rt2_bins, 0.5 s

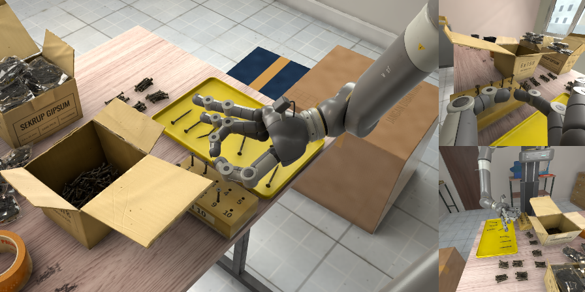R 583 -90 826, 37 89 -25, 93 -36 8, 6, tips 0 -15 158, 30 122 160, 0 13 160, -30 125 157. Camera 107 292 1487, 54 -44 -72, -61 -79 4

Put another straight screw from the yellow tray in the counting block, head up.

0 132 106 134 59 110 142 245 128 128 128 128 129 127 128 128 128 128 128 128
